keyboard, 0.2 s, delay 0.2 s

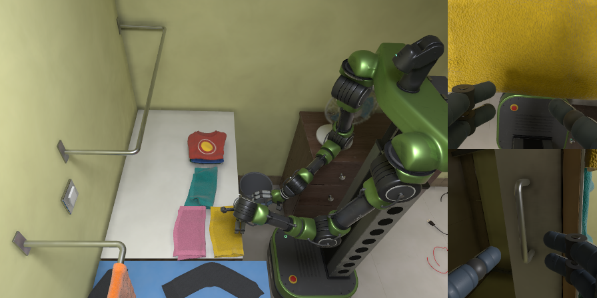R 226 1345 885, -93 37 -1, -37 -93 -1, 40, tips 0 -29 146, 12 28 146, -12 28 146. L 122 1214 684, -1 100 0, 0 0 100, 50, tips 0 34 145, 12 -33 147, -12 -33 146. Base. Camera 2075, 3 73 68, 100 -5 0

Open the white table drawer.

R> f1 s1 L> s1
